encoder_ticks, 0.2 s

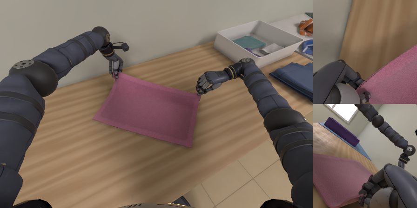R joints 55 29 -36 41 113 -104 -99, 568 -215 878, -13 51 -85, -21 82 53, 0, tips 14 45 122, 19 58 125, 4 49 122, -13 51 122, -28 53 109. L joints 83 18 -91 37 88 -71 2, 691 209 874, -41 13 -90, -86 27 43, 0, tips 14 -47 122, 18 -57 126, 3 -55 125, -12 -49 121, -28 -51 109. Torso joints 672. Base. Head 0 53. Camera 125 0 1375, 61 0 -80, 0 -100 0
2679,2377,1635,2509,3332,865,925,0,14,45,122,19,58,125,4,49,122,-13,51,122,-28,53,109,2994,2253,1012,2469,3049,1236,2068,0,14,-47,122,18,-57,126,3,-55,125,-12,-49,121,-28,-51,109,672,0,0,2048,2047,2648

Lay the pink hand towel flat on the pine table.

2702,2339,1630,2380,3307,873,848,0,19,69,110,20,40,118,4,48,121,-13,51,122,-28,53,109,2968,2172,1027,2314,3053,1254,1989,0,19,-68,111,20,-36,117,5,-48,121,-12,-49,121,-28,-52,109,672,0,0,2048,2047,2649
